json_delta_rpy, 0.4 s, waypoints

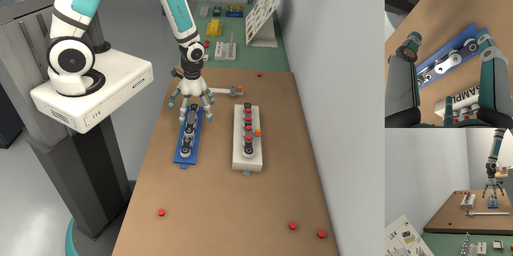R 268 300 938, 0 0 -100, 92 40 0, 158, tips 0 -90 147, 86 -28 147, 53 72 147, -52 72 147, -86 -28 146. Base. Camera 711 -401 1620, -39 61 -69, 85 53 0

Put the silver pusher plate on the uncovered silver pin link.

{"arm": {"position": {"x": 3.1, "y": 10.8, "z": -0.5}, "rotation": {"roll": -0.3, "pitch": 0.4, "yaw": 1.0}, "grip": 0.90, "thumb": {"thumb_x": 0.0, "thumb_y": 13.0, "thumb_z": 0.2}, "index": {"index_x": -9.7, "index_y": 3.2, "index_z": 0.0}, "middle": {"middle_x": -6.3, "middle_y": -8.3, "middle_z": -0.2}, "ring": {"ring_x": 5.0, "ring_y": -8.2, "ring_z": -0.4}, "little": {"little_x": 10.5, "little_y": 3.4, "little_z": 0.3}}, "base": {"forward": 0.0, "left": 0.2, "turn_left": 0.0}}
